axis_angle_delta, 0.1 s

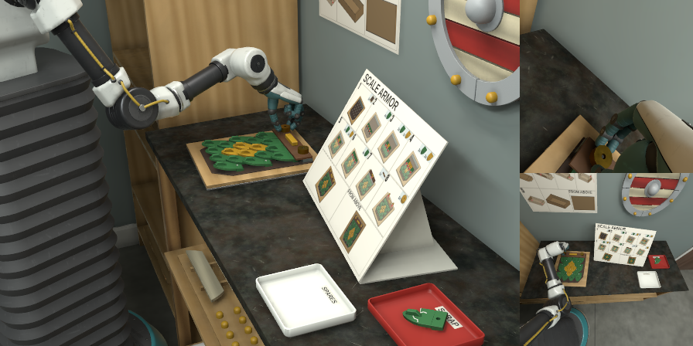R 531 -381 49, 0 1 -100, 96 -28 0, 20, tips 15 29 124, 24 63 126, 6 64 126, -9 41 57, -21 41 52. Base. Camera -675 -1574 748, 61 66 -44, 72 -70 -4

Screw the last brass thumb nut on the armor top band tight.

position: 0.0 0.0 0.0; rotation: -0.01 0.02 -1.00 25.6; gripper: 0.5; thumb: 0.1 1.1 -0.3; index: -0.1 -0.6 -0.2; middle: 0.0 -0.7 -0.3; ring: -0.1 0.1 -0.1; little: 0.0 0.0 -0.1
base: 0.0 0.0 0.0
